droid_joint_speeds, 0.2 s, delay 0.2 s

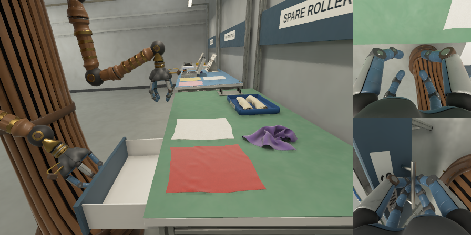R joints -14 -48 1 103 -27 -16 -99, 269 -248 705, 65 1 -76, -55 70 -46, 2, tips 0 -9 176, 12 2 177, 2 13 177, -9 2 176. L joints 14 -4 -14 118 -1 -114 134, 488 237 924, 0 0 -100, 70 -71 0, 70, tips 0 45 179, 44 0 179, 0 -45 179, -44 0 179. Torso joints 545. Base. Camera 661 -839 1186, -8 94 -34, 100 6 -7

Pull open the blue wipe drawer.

[0.03, -0.05, 0.00, 0.00, -0.03, 0.05, 0.01, 1.00, 0.000, 0.000, 0.000, 0.000, 0.000, 0.000, 0.000, 0.000, 0.000, 0.000, 0.000, 0.000, 0.00, 0.00, 0.00, 0.00, 0.00, 0.00, 0.00, 0.64, 0.000, 0.000, 0.000, 0.000, 0.000, 0.000, 0.000, 0.000, 0.000, 0.000, 0.000, 0.000, 0.000, 0.000, 0.000, 0.00]
